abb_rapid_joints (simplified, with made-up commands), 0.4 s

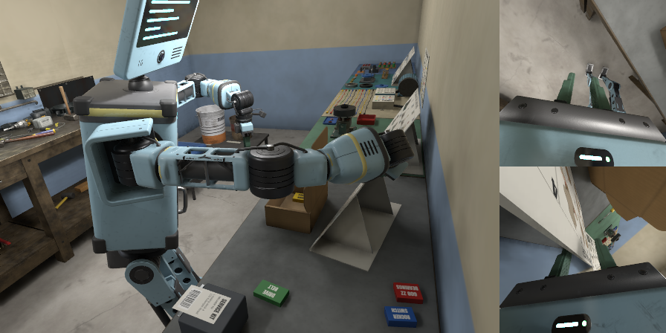R joints 99 34 -94 47 -39 64 -32, 663 -223 1102, 25 74 -62, -59 63 50, 44. L joints 108 62 -102 125 -90 84 -117, 364 278 1028, 0 1 -100, 0 -100 -1, 30. Torso joints 508. Base. Camera 168 -1016 1548, 14 90 -42, 98 -19 -9
T_ROB_R: MoveAbsJ [99.4,34.3,-93.6,46.9,-39.5,63.8,-31.6], v10, fine, tool0;
T_ROB_R: g_MoveTo 44.1;
T_ROB_L: MoveAbsJ [108.0,61.7,-102.4,124.5,-90.2,84.1,-117.5], v10, fine, tool0;
T_ROB_L: g_MoveTo 29.9;
Set_torso [508.2];
Set_base [0.0,0.0,0.0];

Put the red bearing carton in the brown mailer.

T_ROB_R: MoveAbsJ [106.1,39.0,-95.3,53.2,-42.4,64.8,-22.9], v150, fine, tool0;
T_ROB_R: g_MoveTo 47.1;
T_ROB_L: MoveAbsJ [108.1,61.6,-102.4,124.6,-90.2,84.2,-117.3], v10, fine, tool0;
Set_base [0.0,0.2,0.0];
